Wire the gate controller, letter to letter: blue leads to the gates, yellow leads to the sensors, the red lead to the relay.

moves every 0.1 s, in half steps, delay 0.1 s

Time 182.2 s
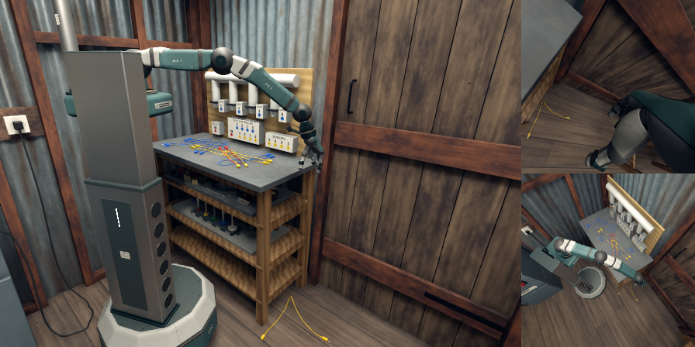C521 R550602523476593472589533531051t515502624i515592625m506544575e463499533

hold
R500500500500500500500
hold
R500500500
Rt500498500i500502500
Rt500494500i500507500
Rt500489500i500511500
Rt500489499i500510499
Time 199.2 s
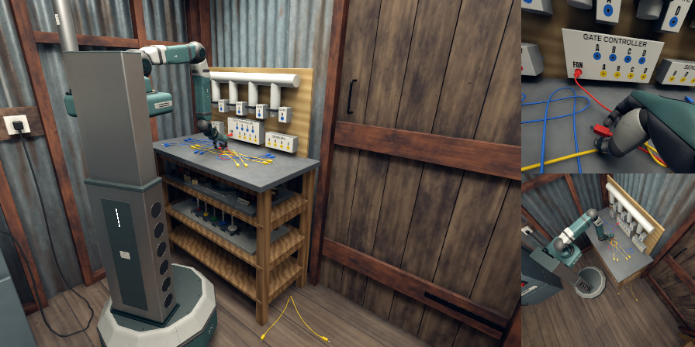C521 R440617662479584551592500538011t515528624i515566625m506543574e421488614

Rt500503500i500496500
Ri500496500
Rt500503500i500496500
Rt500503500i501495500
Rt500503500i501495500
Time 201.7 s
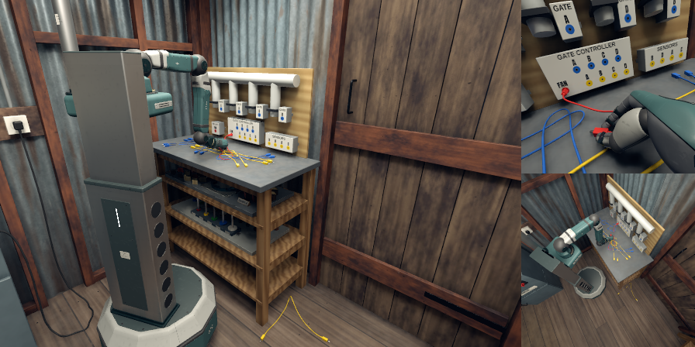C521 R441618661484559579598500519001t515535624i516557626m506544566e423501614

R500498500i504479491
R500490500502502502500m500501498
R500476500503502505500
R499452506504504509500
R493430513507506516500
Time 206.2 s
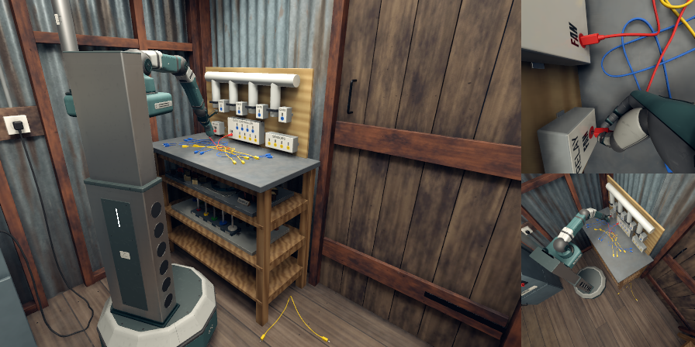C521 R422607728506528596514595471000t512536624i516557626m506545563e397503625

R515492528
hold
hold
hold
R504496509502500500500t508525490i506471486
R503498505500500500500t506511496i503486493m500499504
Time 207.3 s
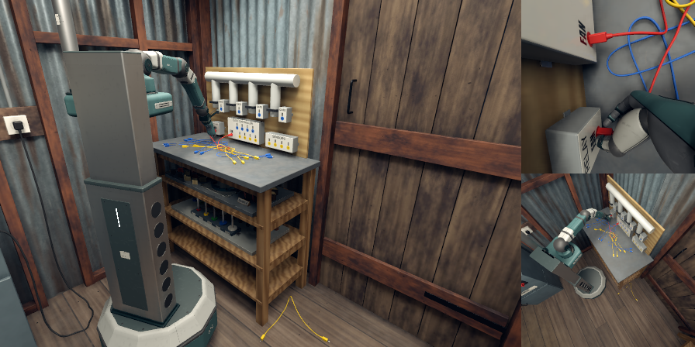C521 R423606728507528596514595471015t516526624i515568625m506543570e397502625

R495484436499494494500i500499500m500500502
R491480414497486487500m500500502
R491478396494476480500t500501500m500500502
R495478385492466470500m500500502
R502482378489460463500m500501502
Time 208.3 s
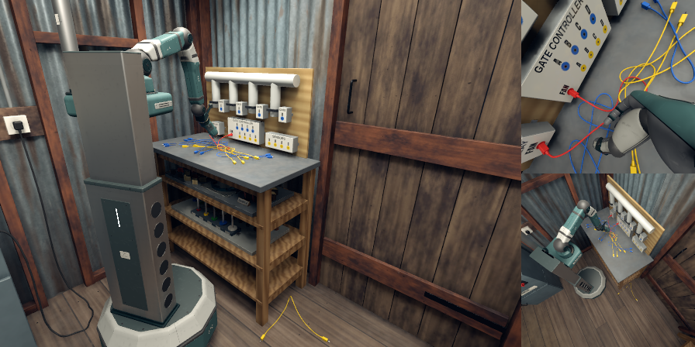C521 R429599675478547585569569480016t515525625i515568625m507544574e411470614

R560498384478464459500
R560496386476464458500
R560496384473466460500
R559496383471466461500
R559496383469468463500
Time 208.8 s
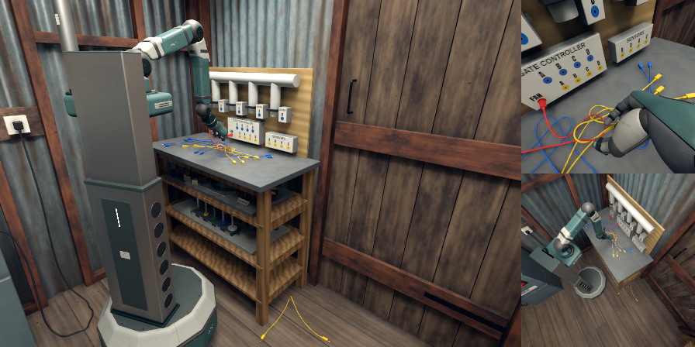C521 R444599644476573565594535495016t515525625i515568625m507544574e426465601

R558496385466468465500
R558498385464468468500
R556506385463470470500
R552514386465472472500
R546524395466476477500
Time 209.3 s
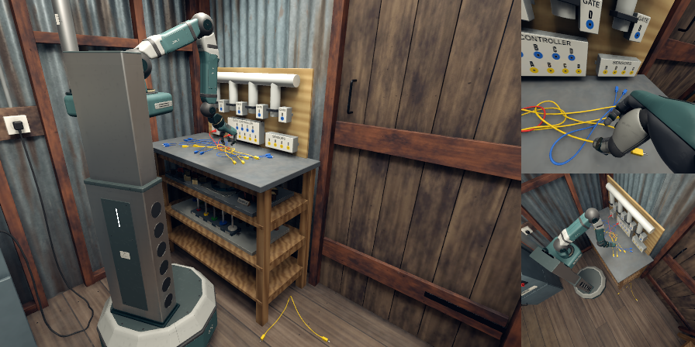C521 R460600613487593533598507517016t515525625i515568625m507544574e439462585

R537530408471480482500
R526526432478486487500
R517520457485492493500
R509510477493496496500
R504504491
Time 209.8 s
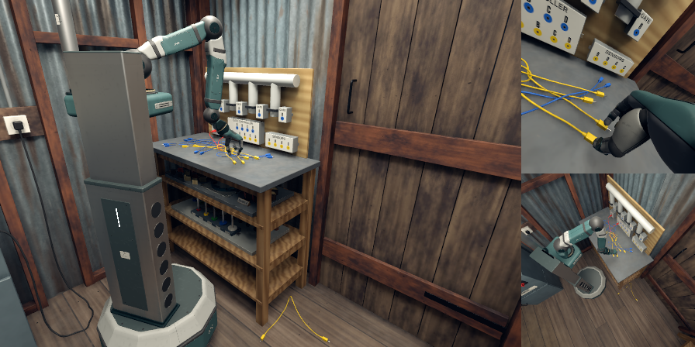C521 R467606594496599513596500530016t515525625i515568625m507544574e447467577

hold
hold
R499510506
R496524511500498500500
R495540515500496500500
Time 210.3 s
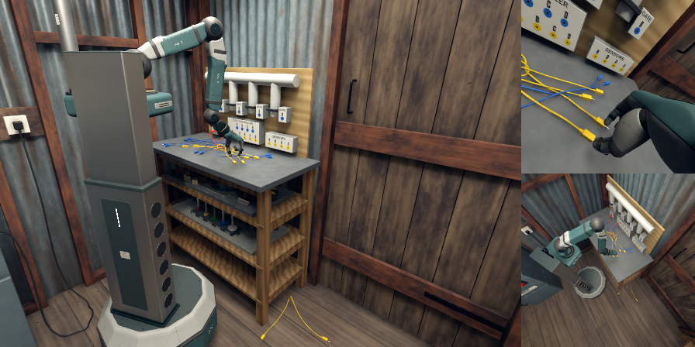C521 R467608594496599512595500530016t515525625i515568625m507544574e448469578

R492546517
R496538511502498500500
R497524505
R498512502
hold
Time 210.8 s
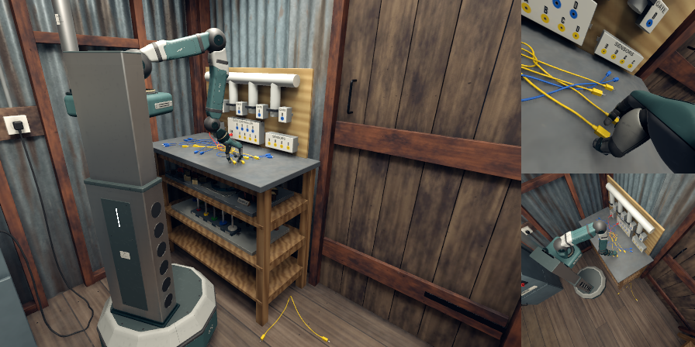C521 R466617597496599513595500532016t515525625i515568625m507544574e449477581

R500500500
hold
Rt500506500i500496500
hold
Rt500506500i500496500
Rt500505500i500496500
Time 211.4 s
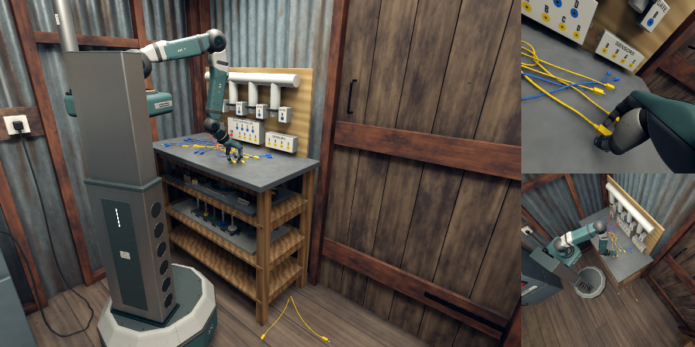C521 R466617597496599513595500532009t516531625i516565625m507544574e449478581

Rt500505500i500496500
Rt499505500i500496500
Rt499505499i500496500
Rt500501499i500499500
Rt501504499i501496499m500500498
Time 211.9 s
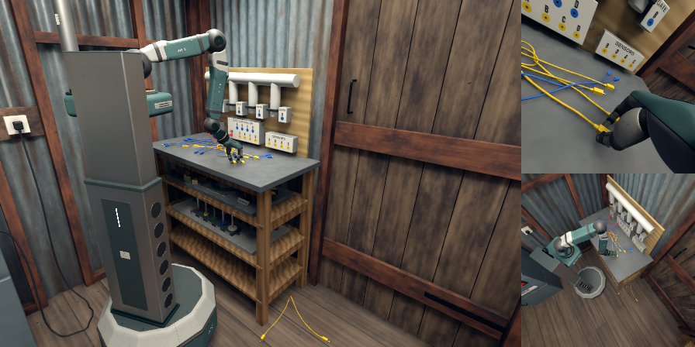C521 R466617597496599513595500532002t515536625i515561626m507544574e449478581

Rm500500497
R500500500498498500500t500505499m500500497
R502500500495492497500m500500497
R502500502489484494500m500500497
R501500504480468490500
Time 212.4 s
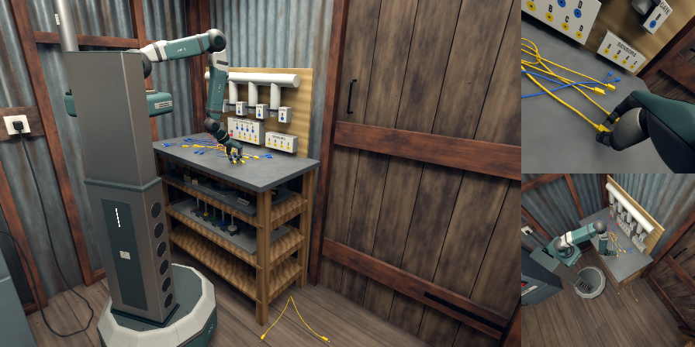C521 R466617597497600509593499538001t515536625i516560626m507544570e449478582

R499500506473454484500
R498500508468444477500
R496502507465438472500
R494502507466438467500
R491504504469440461500
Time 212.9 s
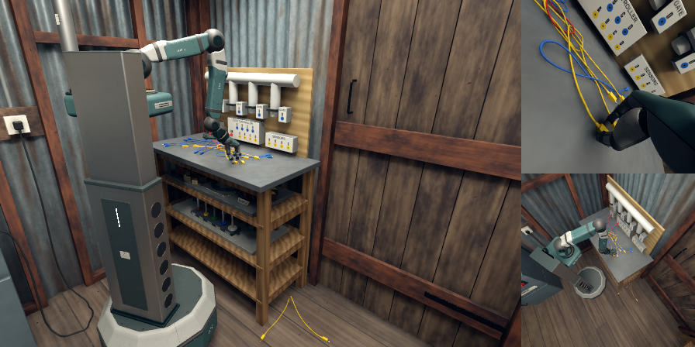C521 R467617598522596484563499578001t515536624i516561626m507544569e447478585

R489506504473442454500
R487508503476446448500
R487508502478454447500
R489508502483462452500
R494506501490474461500
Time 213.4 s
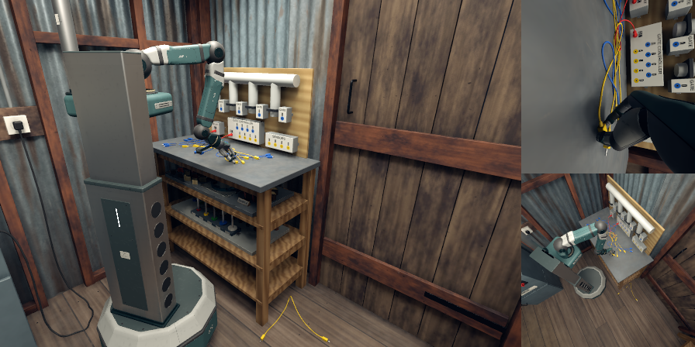C521 R466618598568572486521499598001t515536624i516561626m507544569e447492591

R494506501493484474500
R496504499497492487500
hold
R500500500t501503499m500500499
hold
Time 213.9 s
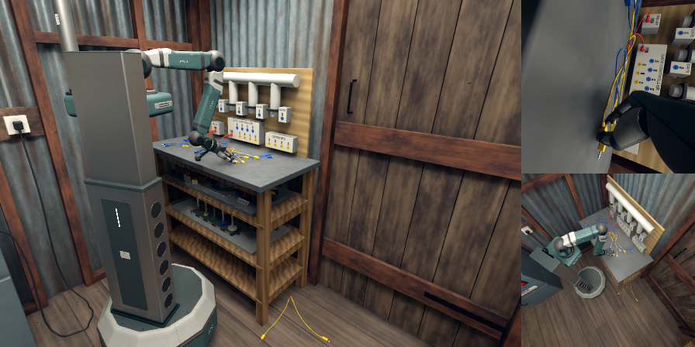C521 R465618598577563489514500599001t515536624i516561626m507544569e447498592

Rt501505498i500494498
Rt502511496i502488496
Rt502518494i503482493m500500498
Rt502519493i503481492m500500497
Ri503481493m500500497
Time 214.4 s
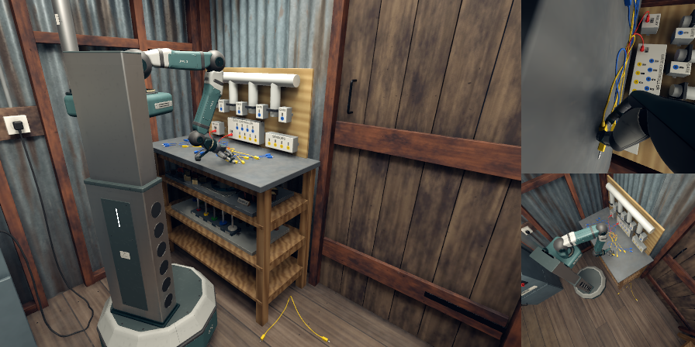C521 R465618599577563489514500599000t516537624i516560625m507544567e447498592

Rm500500497
R500498500m500501498
R500490500m500501498
R500478500498498500500
R501456506494496499500
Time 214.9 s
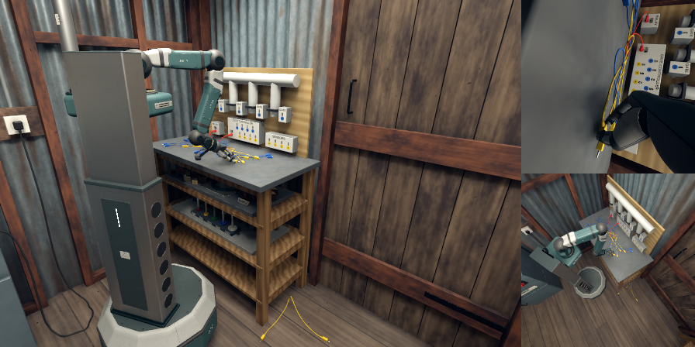C521 R465616599577563489514501599000t516537624i516560625m507545563e446495592

R502436513492492498500
R503418527488488500500
R503408544486482499500
R505408564482476498500
R507418577476470497500
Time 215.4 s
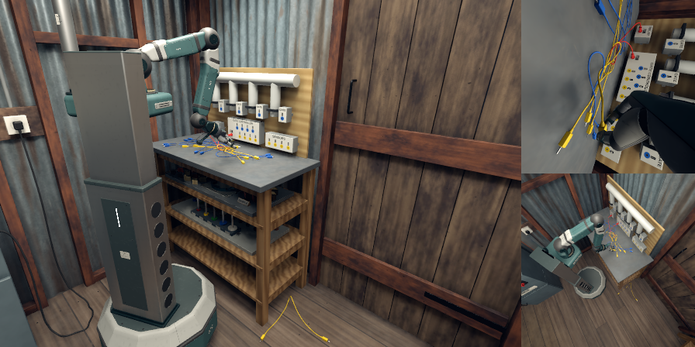C521 R466595608579561492500512599000t516537624i516559625m507545563e438469593

R506442589469462494500
R507466597461456492500
R507484604455450491500
R509496608453448490500
R507512607457448491500
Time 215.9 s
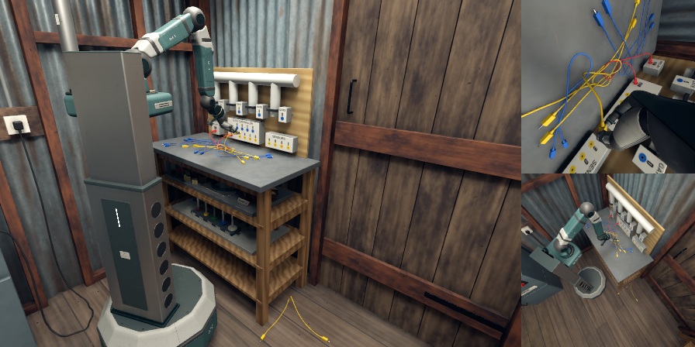C521 R469586634584554506465547581000t516537624i516559625m507545563e424455596

R505528603465454493500
R505552595475464495500
R505570587482472496500
R509572577488480498500
R513562566492488498500
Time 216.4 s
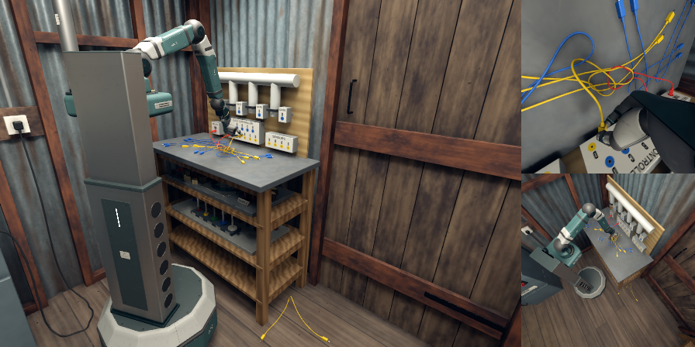C521 R472599658583552520446565554000t516537624i516559625m507545563e424470606

R520544553496494499500
R522526541
R517512528
R511504517
R505500507
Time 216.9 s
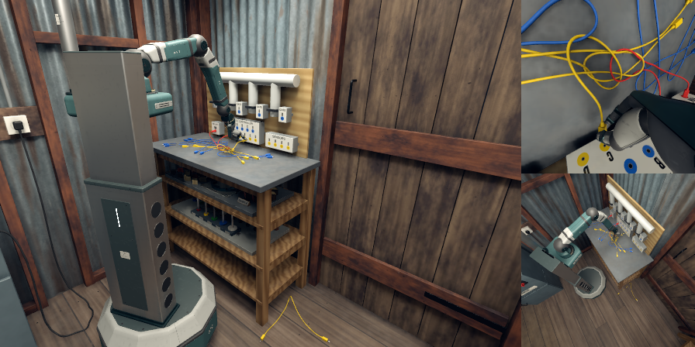C521 R476606668583552521445566551000t516537624i516559625m507545563e425481610

R502500502
hold
hold
R504500503494494501500
R507500506485490501500
R509500508483488503500
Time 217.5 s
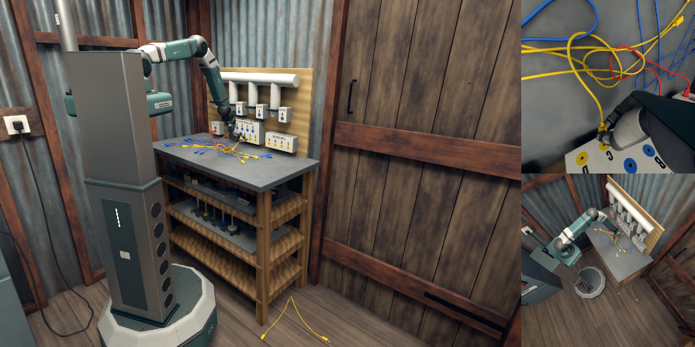C521 R477606669582553522444568547000t516537624i516559625m507545563e425481610

R509498508483488503500
hold
R504498503
R504500503
R505500505
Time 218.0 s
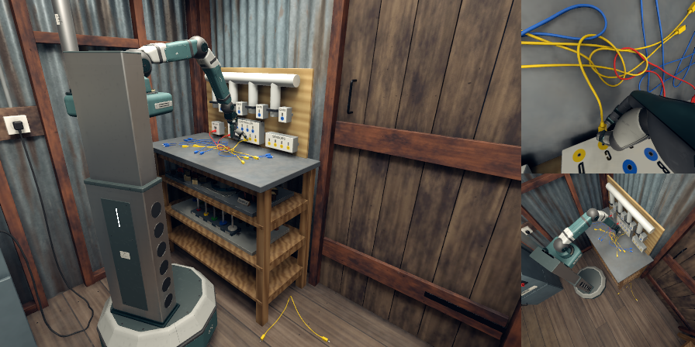C521 R479606670580556522440571537000t516537624i516559625m507545563e425482610

R509500508t503518493i503481492
R510500510
hold
hold
hold
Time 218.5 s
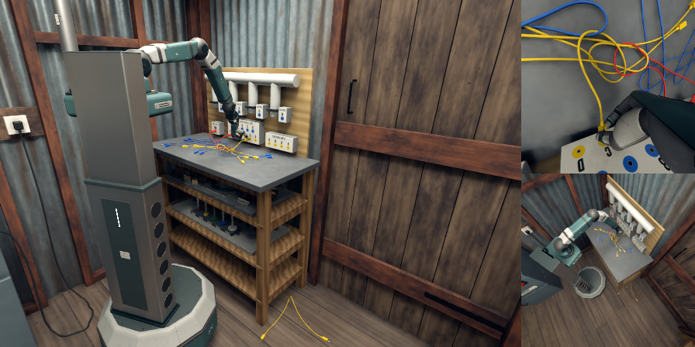C521 R480606672580556522440571537000t517537624i516559625m507545563e426484610

R503498505t503526489i505474488
R507498507t503528487i506472486
R517496516
R524496521t503528487
R523494519t502528487
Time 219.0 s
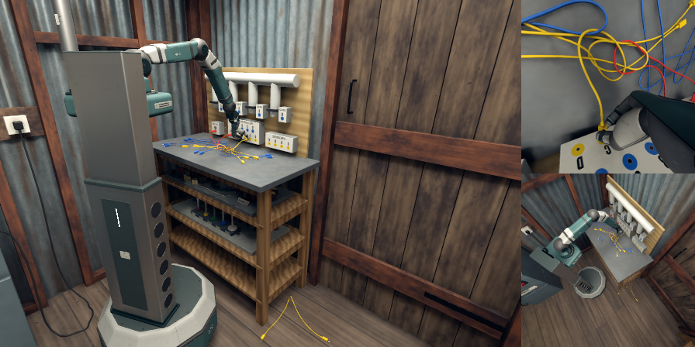C521 R481606673580556522440571537000t517538624i516559625m507545563e426485610

hold
R512496511t500526488
hold
Rt499520492i504477490
R509498506t499507498i501492498
R505500503500500500500t500499500i499501500
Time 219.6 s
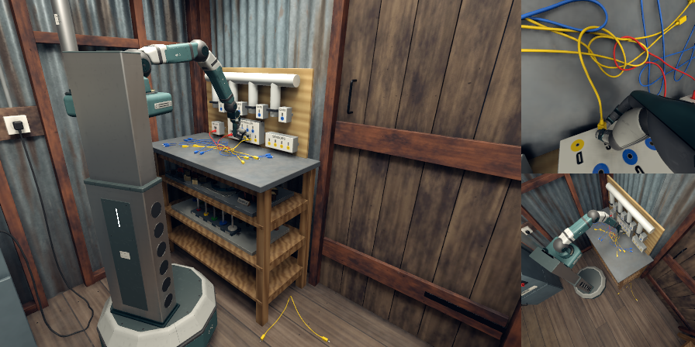C521 R482605674580556521440571537000t520539624i519560625m507545563e426486610

R504500499t499497500i498502500
R500500498t499495500i499504500
R491494496t497488500i499508499m500498503
R481486492m500498507
R467478481502500502500t497493501i499503500m499499509
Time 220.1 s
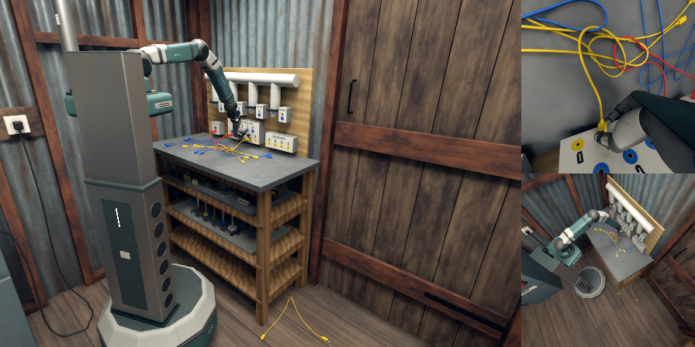C521 R481605674580556521440571537011t518530624i516568625m507544565e425483610

R456474465502504502500i500499500
R456476438507516506500m500501504
R463482413510528510500t499500500i500499500m500500502
R479492404513542515500m500500502
R496496409517552518500
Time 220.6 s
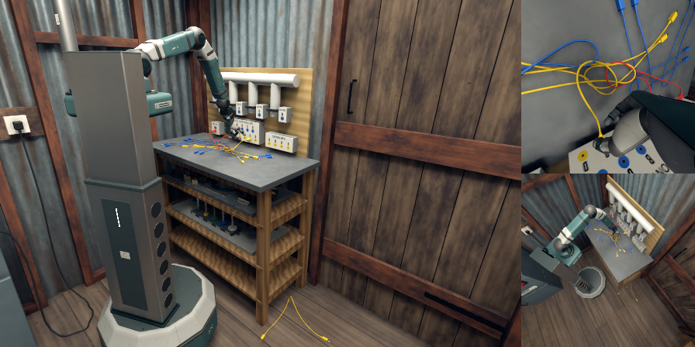C521 R471599658579560513442565549016t515525625i515569625m506543573e424469606

R512498431521560519500
R524498452525564519500
R532498466526566522500
R537498471528566522500
R538498473528566522500
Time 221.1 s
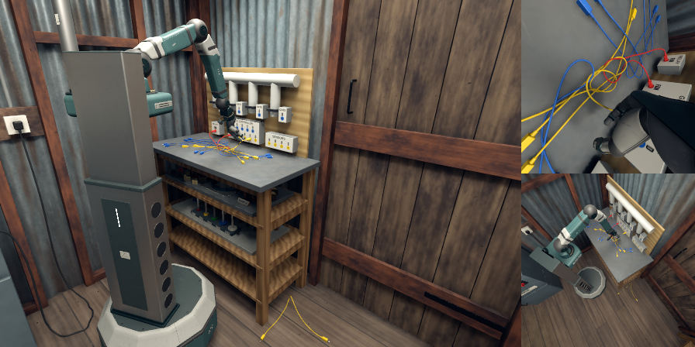C521 R475599643566574486471542586016t515525625i515569625m506543574e429466599

R536498473530566522500
R537496471532566521500
R537498469532566521500
R538504463532564521500
R540510453531562519500
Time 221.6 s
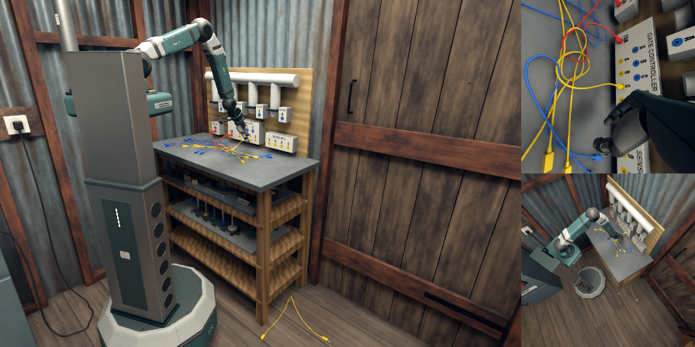C521 R484599635537590477523515596016t515525625i515569625m506543574e436466593

R541522439527560516500
R539530430524554511500
R531530439517540508500
R521522455509524504500
R513512476504512501500
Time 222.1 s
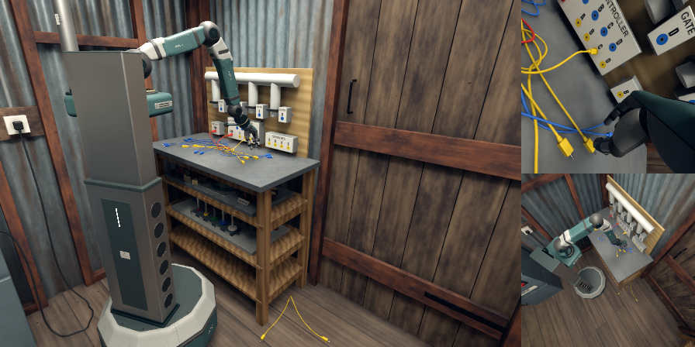C521 R492606620517598485563501578016t515525625i515569625m506543574e444471586

R504504491
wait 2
R500500500500500500500
hold
R500506500
R502518498500502500500
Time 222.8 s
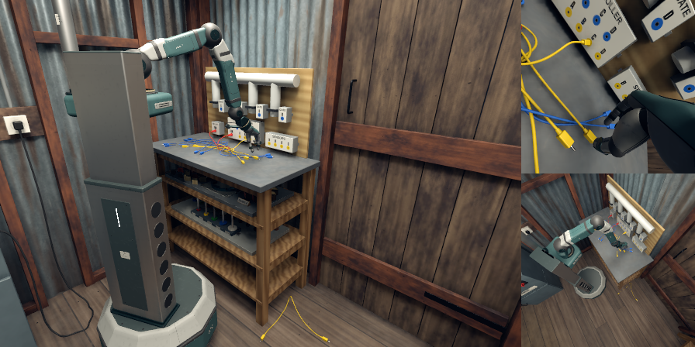C521 R493607619516598486566500575016t515525625i515569625m506543574e445472586

R503532496
R503544496502504502500
R502542498
R500530500
R500516500
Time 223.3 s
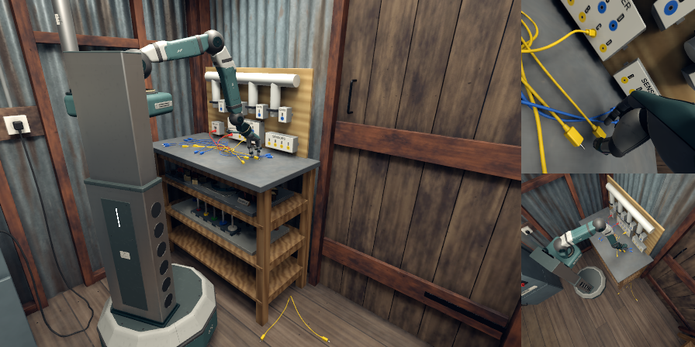C521 R494616618514598486567500574016t515525625i515569625m506543574e447480587

hold
hold
Rt500506500i500496500
hold
Rt500506500i500495500
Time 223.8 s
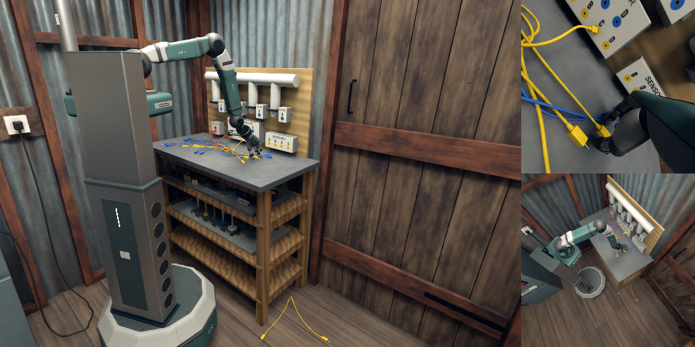C521 R494617618515598487567500574011t515529625i515566625m506543574e447481587

Rt500505500i500495500
Rt500505500i500495500
Rt500505500i500495500
Rt500506500i500495500
Rt500502499i500499499
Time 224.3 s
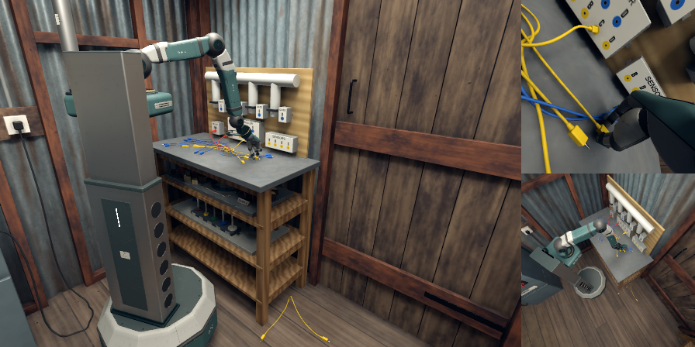C521 R494617618515598487567500574002t515535625i515560626m506543574e447481587

Rt501505498i501496498m500500499
Rm500500497
Ri501495499
R500500502497492495500t500505499m500500497
R499500504492484488500
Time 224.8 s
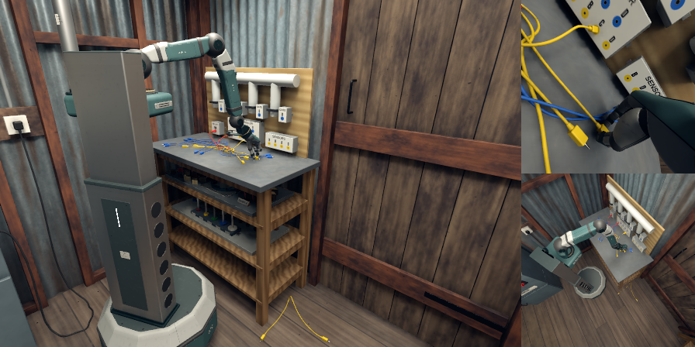C521 R494617618516598486566500575001t515536624i516560625m506544571e447481587

R497502505486470479500m500500497
R496504507482458470500
R496504507478452457500
R494506509478450449500
R493508507480456447500
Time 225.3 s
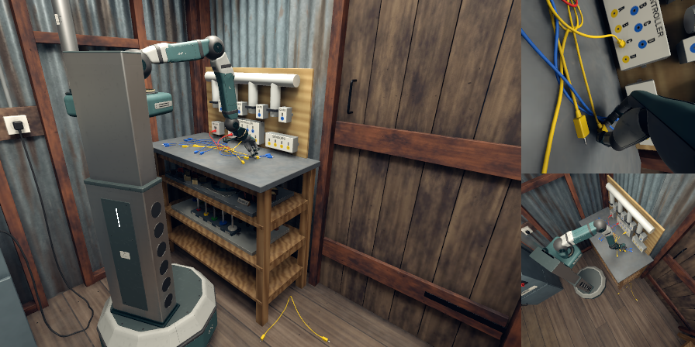C521 R494617620551584483534498594001t515536625i516560625m506544568e446485590

R493508505484464450500
R495506505490474461500
R497504504493484474500
hold
R500500500499498496500
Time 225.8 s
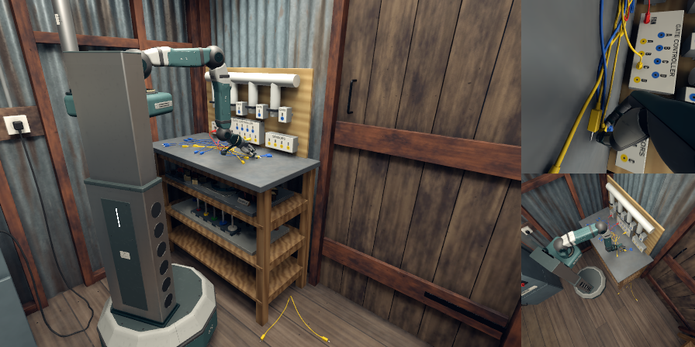C521 R494618621577563490513500599001t515536625i516560625m506544568e446493592

hold
hold
Rt501507498i501494498
Rt501512496i501488496
Rt502519493i503482493m500500498
Rt502520492i503481492m500500497
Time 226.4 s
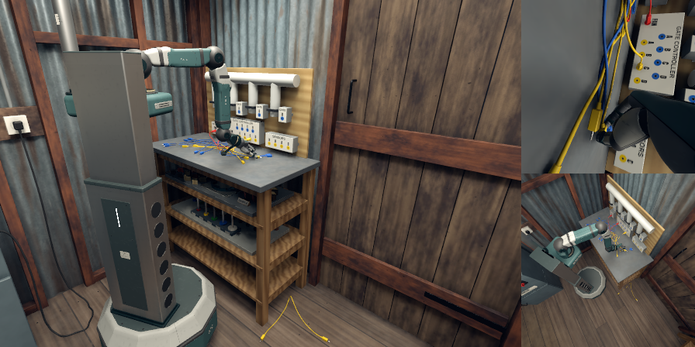C521 R494618621577563490513500599000t515536624i516559625m506544568e446494592

Ri503481493m500500497
Rm500500497
R500490500m500501498
R500476502498498500500m500501498
R497456505494496499500
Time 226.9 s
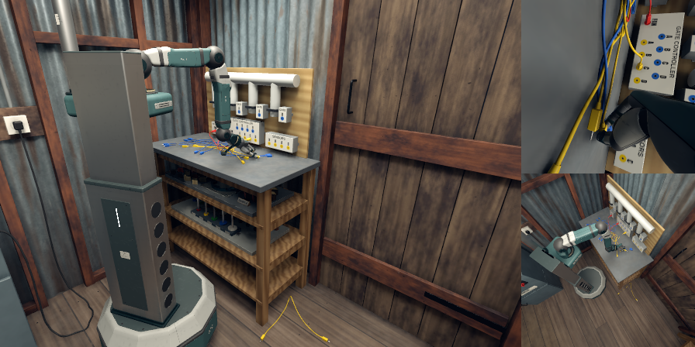C521 R494616621577563490513500599000t515537624i516559625m506544564e446491592

R492436511492494498500
R483416523490488500500
R474406536486484499500
R463408550482476498500
R453420558476470495500
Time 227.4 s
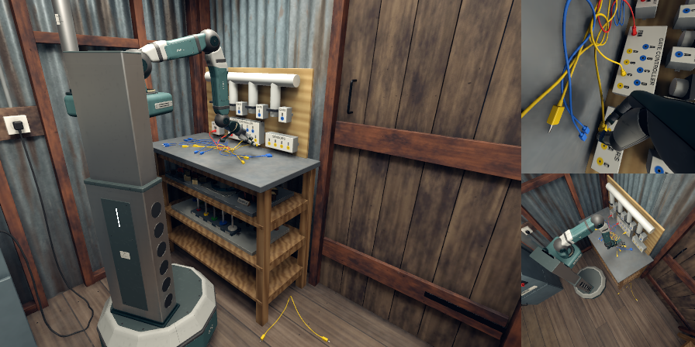C521 R490597627579561492502510600000t515537624i516559625m506545563e437469593

R444442562469462494500
R439466561463456492500
R434486562457450491500
R431500566455446491500
R437516569461448490500
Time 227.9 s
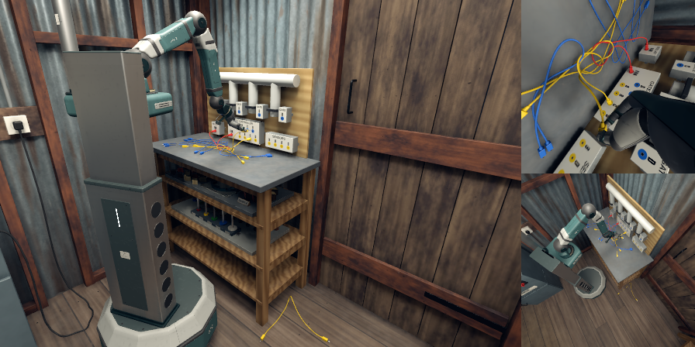C521 R475586643583555505467542585000t515537624i516559625m506545563e424458598

R446532573467452491500
R461554580477462493500
R475570583484472497500
R488570579490480498500
R498560571494486499500
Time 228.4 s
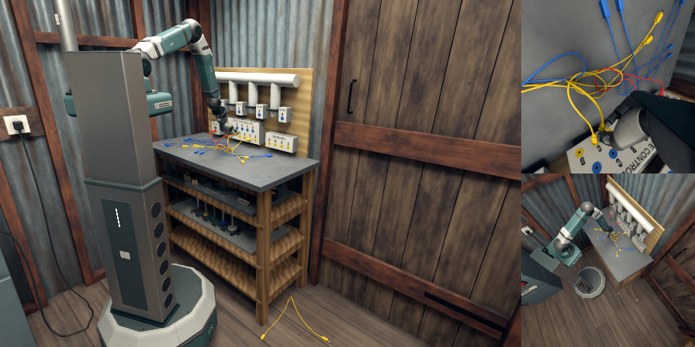C521 R465598663582553523445562556000t515537624i516559625m506545563e419471610

R509540557
R517522544
R516510530
R511504517
R505500507
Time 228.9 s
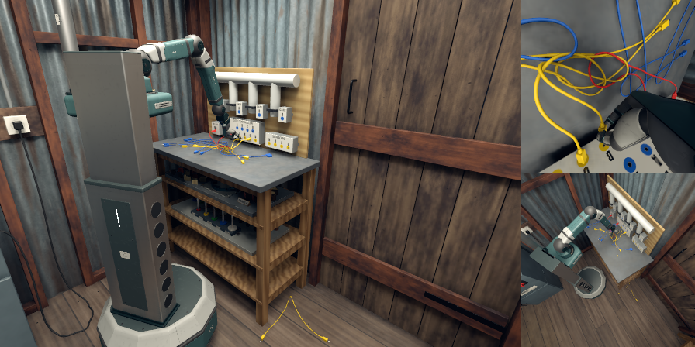C521 R468606676581553525443563553000t515537624i516559625m506545563e420481613

R502500502
hold
hold
R504498503496498501500
R507498506491496502500
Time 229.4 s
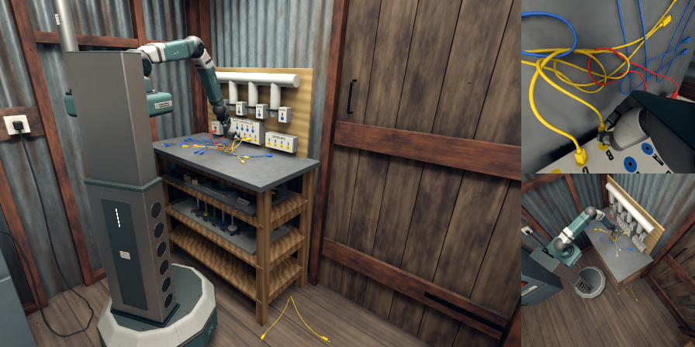C521 R468606676581553525443563552000t515537624i516559625m506545563e420482613

R511498508489496502500
R509500508489496502500
hold
R502500502498500502500
R504500503
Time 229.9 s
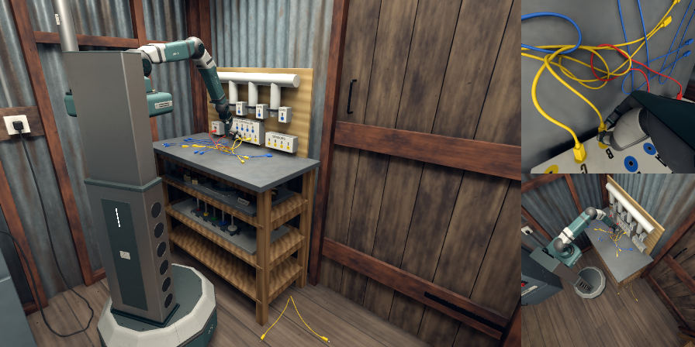C521 R470606678580556523440566546000t515537624i516559625m506545563e421483613

R507500506
R509500508
R508500510
hold
R505500505
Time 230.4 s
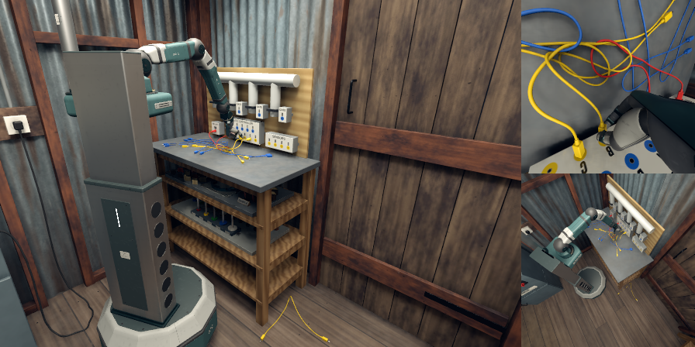C521 R471606679580556523440566546000t515537624i516559625m506545563e421484613

hold
hold
R505498505t502522491i504477490
R509496508t503528487i505472486
R519494518t503529486i504471485
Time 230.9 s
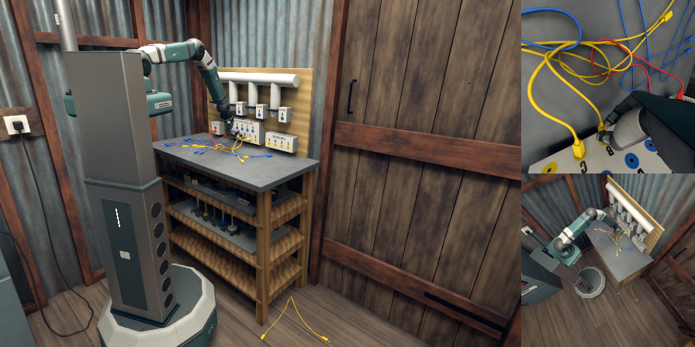C521 R472606680580556523440566546000t516538624i519559626m506545563e421484613

R525494526500500500500i502471485
R522496521
Ri504470485
hold
hold
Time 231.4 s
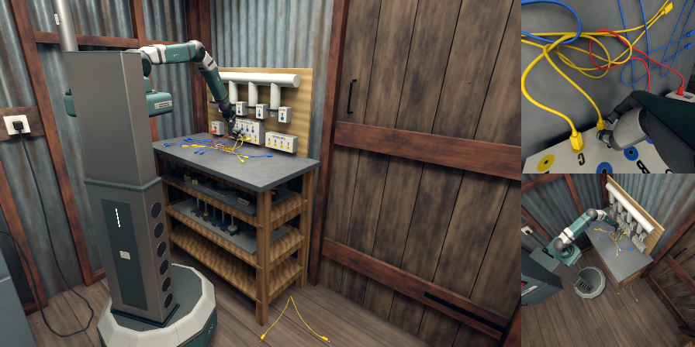C521 R474605682579556522440566545000t517539623i516560625m506545563e421486613

R507498506t500514495i502484494
R505500503500500500500t500499500i500499500
R504500501t500498500i500502500
R502500500t500498500i500502500
R497502493505498497500
R491504486508496491500
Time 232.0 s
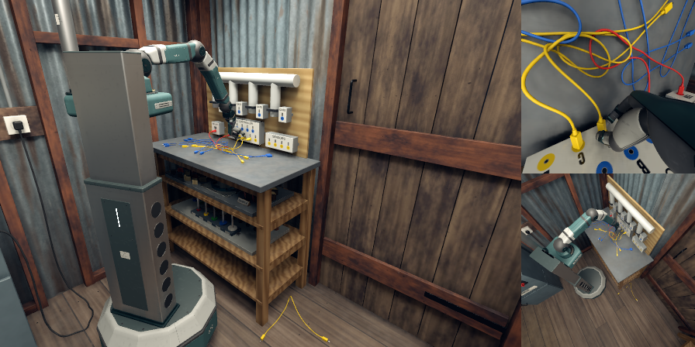C521 R474605682579557522440566545002t517537624i516563626m506545563e422486613

R484506478513492486500
R480508476516492483500
R482506478513492484500i500499500
R487504483510494490500i500498500
R494502491505498495500t500499500m500500501
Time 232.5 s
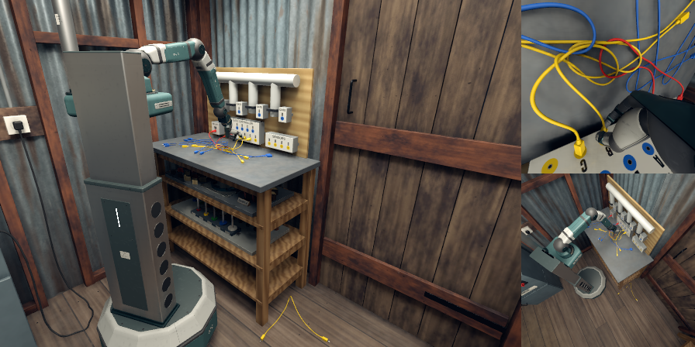C521 R471606677584543533445568550003t517536624i516563626m506545563e421484613

Rt499497500m500501504
R500500500m500499504
Rt499498501m500499508
Rt499503501i500494500m500499508
R500502500
